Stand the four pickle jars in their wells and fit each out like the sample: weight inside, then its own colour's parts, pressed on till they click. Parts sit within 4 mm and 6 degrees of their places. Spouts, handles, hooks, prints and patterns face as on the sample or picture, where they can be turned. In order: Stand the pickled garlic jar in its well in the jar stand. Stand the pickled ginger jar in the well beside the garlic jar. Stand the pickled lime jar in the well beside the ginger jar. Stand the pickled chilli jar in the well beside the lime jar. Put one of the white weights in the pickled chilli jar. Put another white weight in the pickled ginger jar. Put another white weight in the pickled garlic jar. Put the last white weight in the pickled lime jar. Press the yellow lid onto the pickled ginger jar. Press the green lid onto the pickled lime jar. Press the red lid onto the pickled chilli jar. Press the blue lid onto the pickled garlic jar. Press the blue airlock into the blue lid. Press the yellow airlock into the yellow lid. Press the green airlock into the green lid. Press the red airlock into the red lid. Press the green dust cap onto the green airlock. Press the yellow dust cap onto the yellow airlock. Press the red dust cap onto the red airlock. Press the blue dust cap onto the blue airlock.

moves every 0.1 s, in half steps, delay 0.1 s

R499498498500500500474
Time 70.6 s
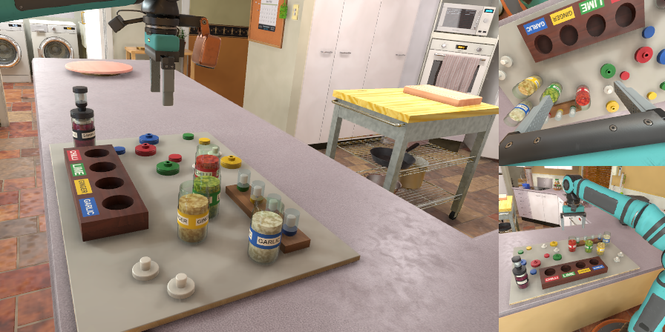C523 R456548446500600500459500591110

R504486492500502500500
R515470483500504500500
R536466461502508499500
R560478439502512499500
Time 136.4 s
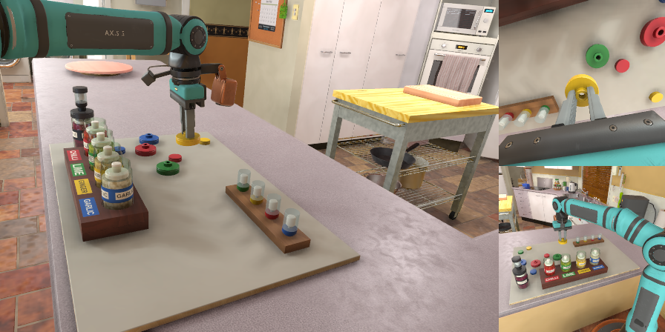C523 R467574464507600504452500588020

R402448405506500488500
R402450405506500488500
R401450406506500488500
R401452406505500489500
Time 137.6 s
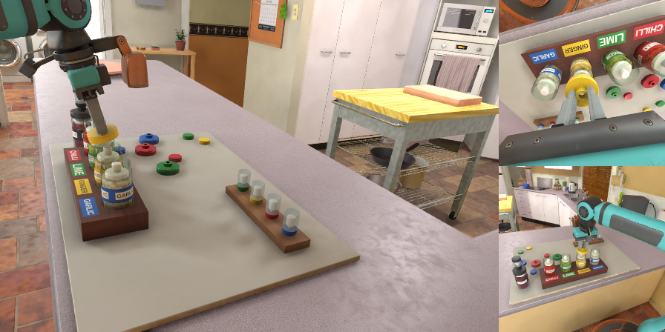C523 R430563429521597511452500588020

hold
R501510502
R502518503
R503522505
R506518505
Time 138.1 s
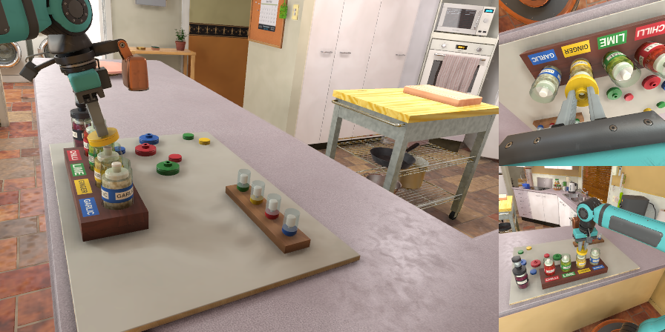C523 R430566429521597511452500588020

R506512505
R508508504501500502500
R504506502495500511500
R503506501489500522500
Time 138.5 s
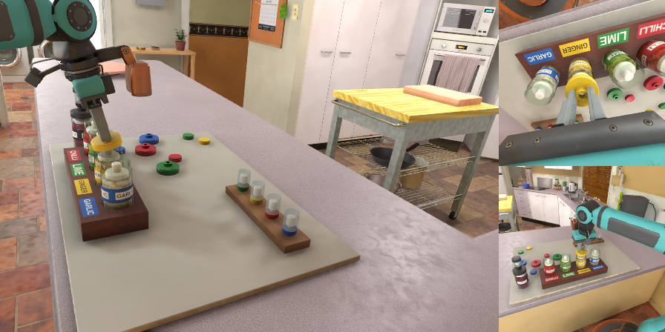C523 R431568430520597511452500588020

R501510502483500531500
R501512502481500535500
R500520500485500525500
R500526500
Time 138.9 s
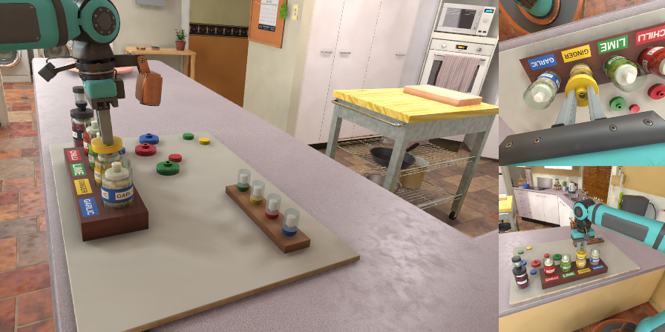C523 R432570430504600502452500588020

R499528498498500504500
R499530498
R498532501
R497530499
R498512501
R497494499
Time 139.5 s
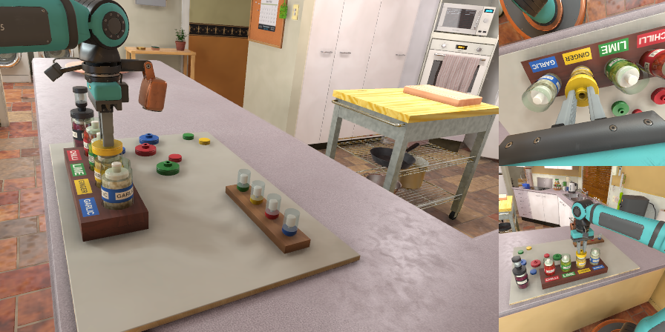C523 R432571430500600500452500588020

R497490499
hold
R499490498
hold
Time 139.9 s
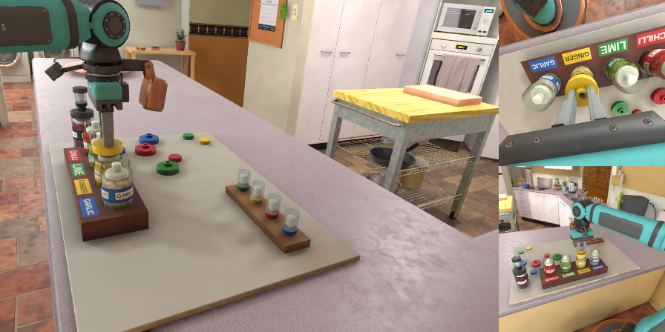C523 R432571430500600500452500588020

hold
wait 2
R497500499
R497504499500500500514
hold
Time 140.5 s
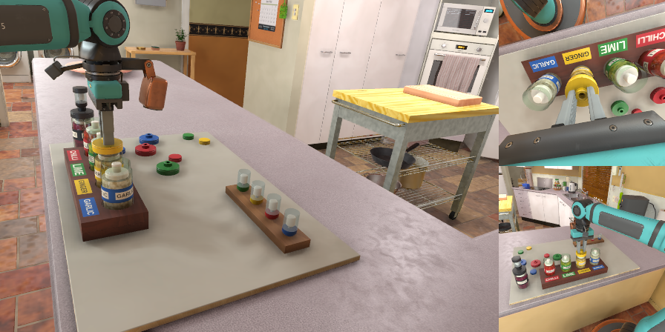C523 R432570430500600500452500588020

hold
hold
R499494498
R500474500
R503454505
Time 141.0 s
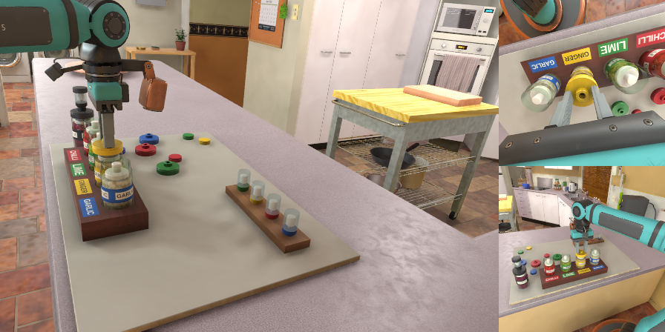C523 R432571430500600500452500588034

R514454527
R526472552500500500510
R542508578
R550538594
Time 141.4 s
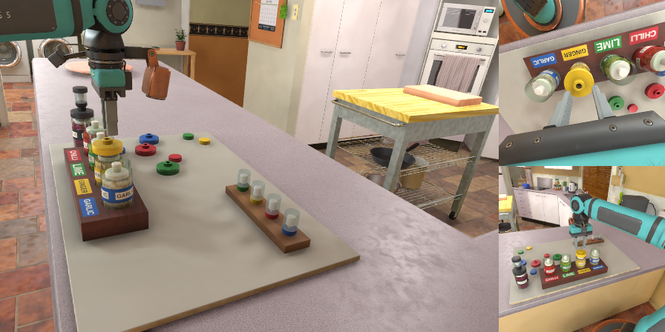C523 R434565434500600500452500588045

R553560602
R553570602
R552574600
R552576600
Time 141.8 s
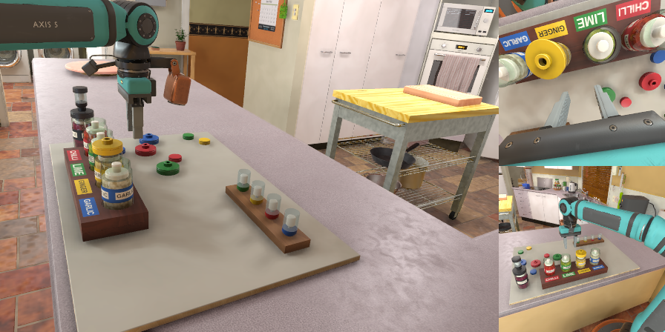C523 R443572450500600500452500588044

R553578597
R549580592
R540576572
R528566551
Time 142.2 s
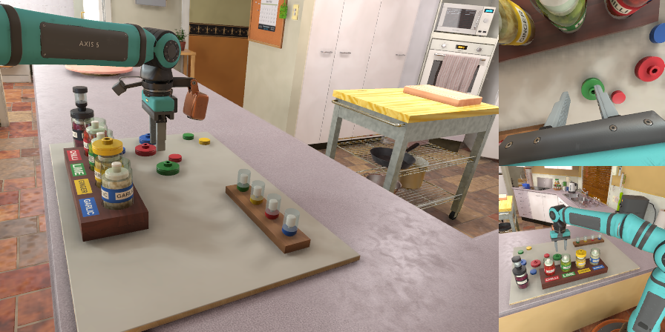C523 R451585466500600500452500588044

R514542527
hold
R501504502
hold
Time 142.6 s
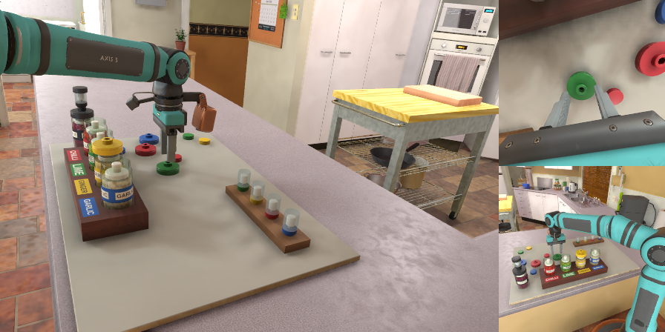C523 R455594473500600500452500588044

hold
hold
R499512496
R499524496
R499530496
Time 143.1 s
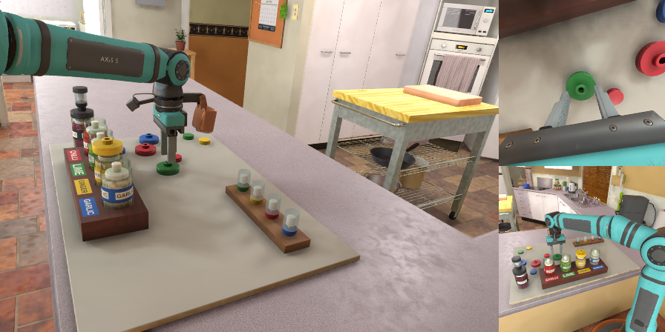C523 R455595473500600500452500588044

R499524496
hold
hold
hold
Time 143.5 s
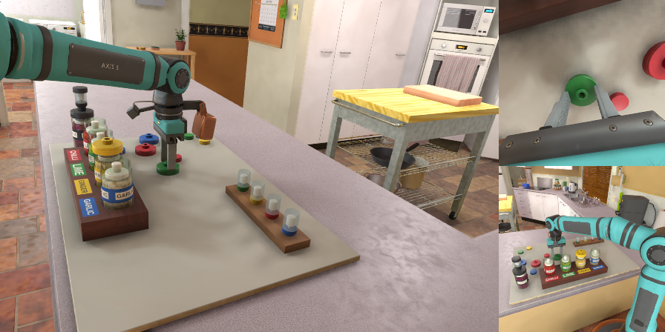C523 R455600473500600500452500588044

R499498498500500500460
R499498498500500500460
R499498498500500500460
R499496498500500500479
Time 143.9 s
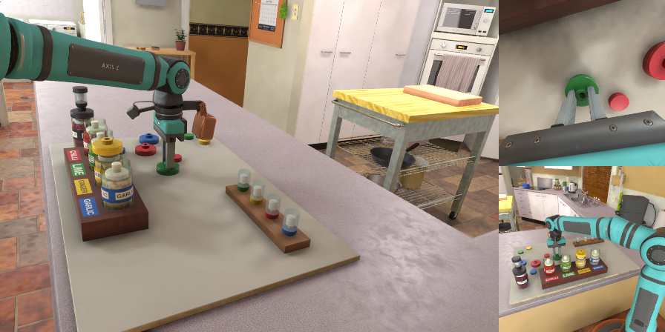C523 R455600473500600500452500588021

R499492498
R499468498
R498436497
R497398495
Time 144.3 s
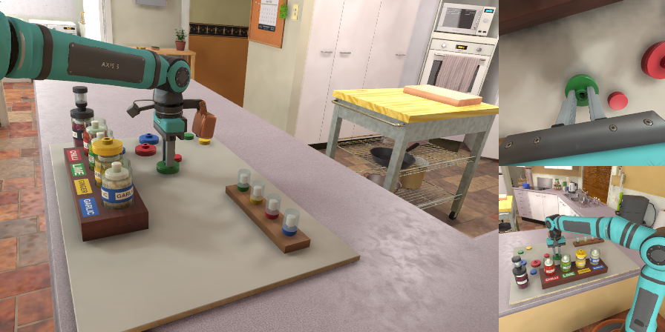C523 R455598473500600500452500588021

R493376493502500499500
R479366483504500495500
R461370471505500489500
R434388453509500484500
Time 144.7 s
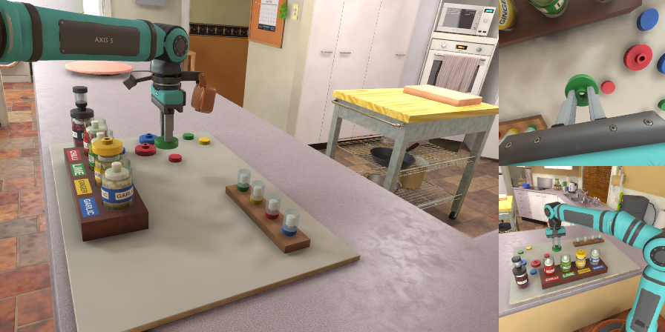C523 R454579472501600501452500588021

R413410441509500482500
R397436432510500483500
R391454427510500483500
R387470425510500483500
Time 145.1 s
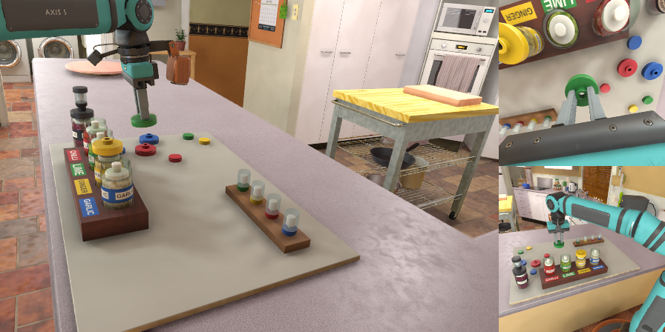C523 R440564463511599506452500588021

R389480424509500484500
R406496434506500488500
R429508450504500492500
R458514471
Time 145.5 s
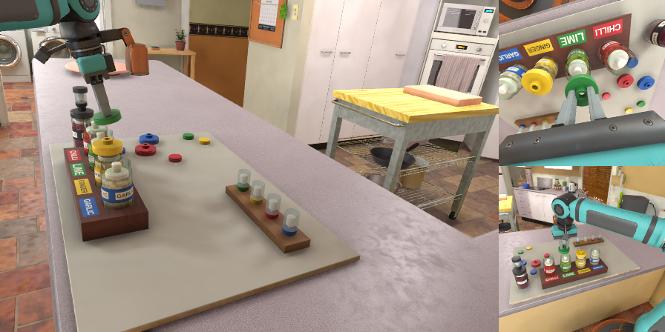C523 R423562451520597511452500588021

hold
hold
hold
hold
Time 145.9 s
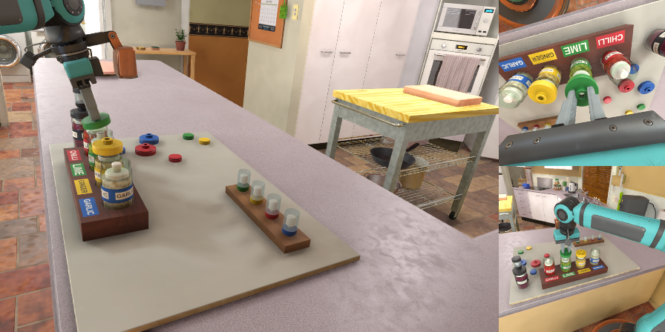C523 R419563449521597511452500588021

R499508498
R500518500
R503522501
R505518504
R507512503
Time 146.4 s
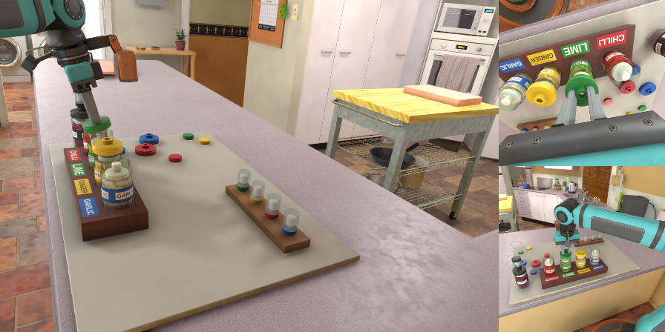C523 R419566449521597511452500588021

R507508503501500502500
R504506502495500511500
R501506502489500522500
R501510502483500531500
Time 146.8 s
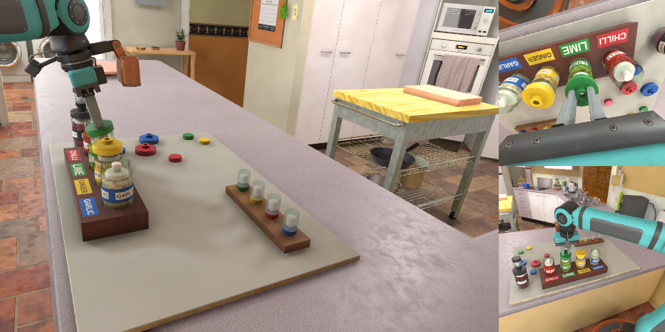C523 R420568450520597511452500588021

R501512502481500535500
R500520500485500525500
R499526498
R498528497
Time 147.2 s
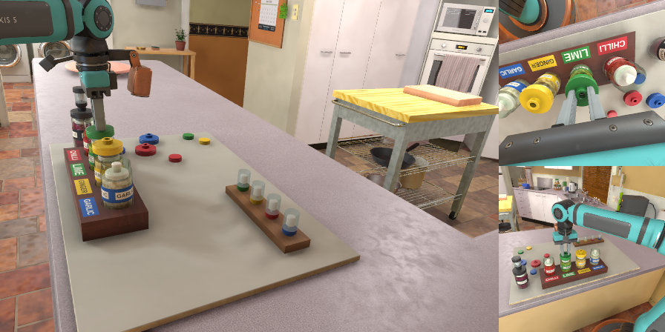C523 R421570450502600501452500588021

R498532497
R499532498
R497528499498500501500
R497512499
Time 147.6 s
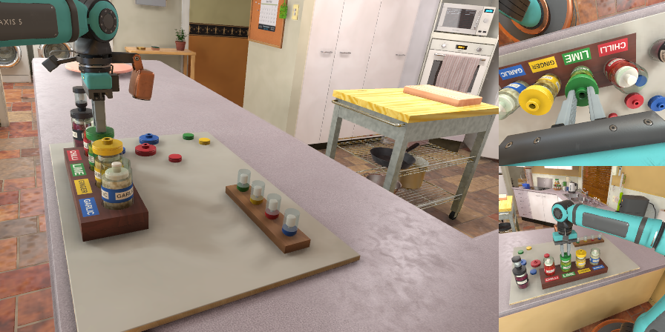C523 R421571450501600501452500588021

R497494499
R497490499
R496488498
hold
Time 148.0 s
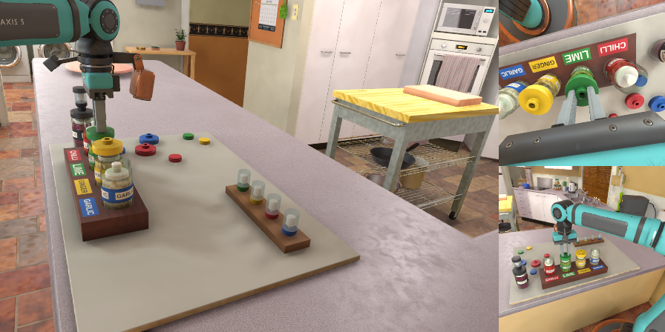C523 R421571450500600500452500588021

hold
hold
hold
R499500498
R499504498500500500514
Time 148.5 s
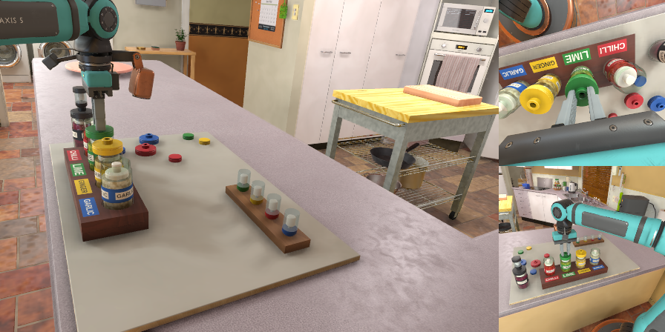C523 R421570450500600500452500588021

hold
hold
R499500498
R499496498
R500472500
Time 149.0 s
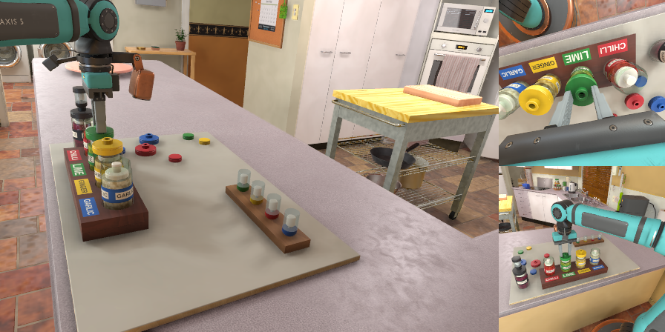C523 R421571450500600500452500588035

R501450509
R508450536
R515470567500500500510
R524506598
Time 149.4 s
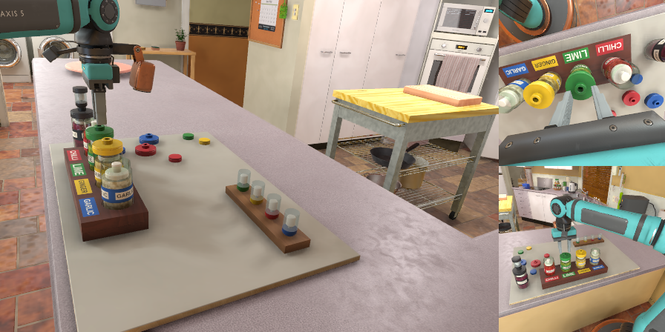C523 R421565452500600500452500588035

R526536616
R526556623
R528564624
R528568624
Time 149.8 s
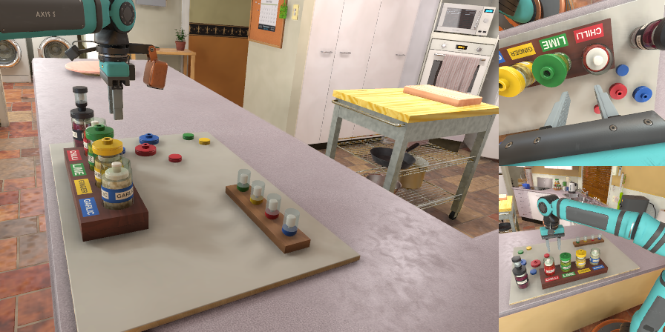C523 R426568469500600499452501588045

R528572622
R527578617
R524584605
R520582581
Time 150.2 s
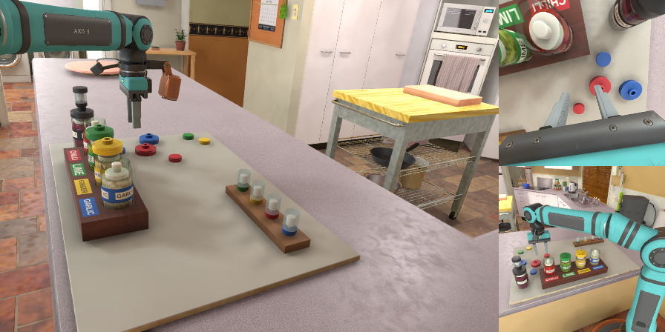C523 R430580489500600499452501588045

R513574554
R505550525
hold
hold
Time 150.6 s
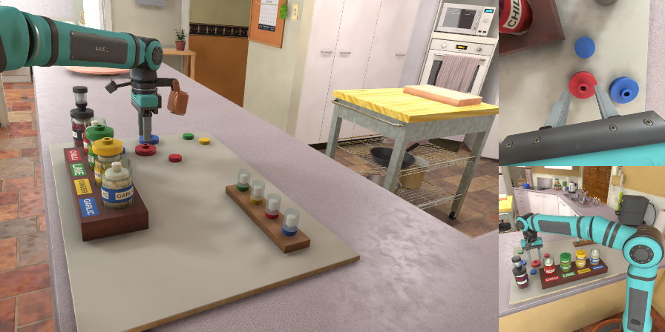C523 R433593501500600499452501588045

hold
hold
R499498498
R499506498
R501522497
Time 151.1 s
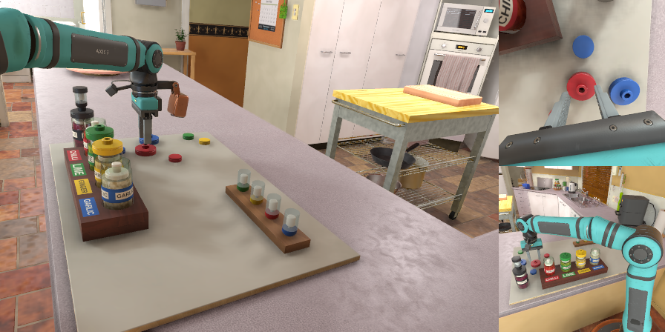C523 R433594501500600500452500588045

R501530497
R501528497
R501516497
R499506498
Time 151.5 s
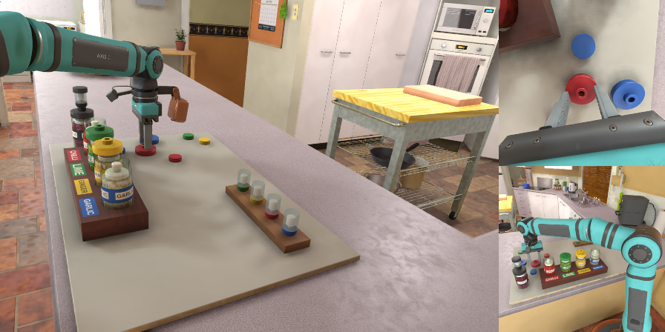C523 R433599501500600499452500588045

hold
hold
R501498497502500499460
R501498497502500499460
